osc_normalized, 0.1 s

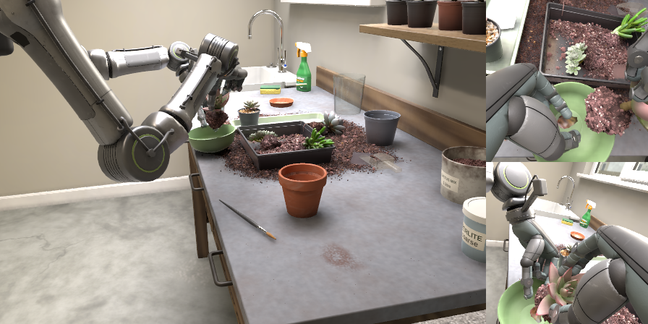R 655 -181 176, 18 43 -88, 89 32 34, 47, tips 18 20 148, 28 79 149, 7 89 149, -12 51 67, -26 49 61. L 687 -114 80, -55 -44 -71, -83 37 42, 9, tips 18 -37 147, 18 -76 149, 8 -52 84, -12 -48 74, -26 -47 68. Camera -209 -1045 451, 70 62 -36, 66 -75 -4

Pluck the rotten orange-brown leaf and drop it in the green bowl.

[-0.012, -0.040, -0.001, -0.029, 0.007, -0.014, 0.44, 0.000, 0.000, 0.000, 0.000, 0.000, 0.000, 0.000, 0.000, 0.000, 0.000, 0.000, 0.000, 0.000, 0.000, 0.000, 0.038, 0.037, 0.070, 0.000, 0.000, 0.000, 0.85, 0.000, 0.000, 0.000, 0.000, 0.000, 0.000, 0.000, 0.007, 0.005, 0.000, 0.000, 0.000, 0.000, 0.000, 0.000]
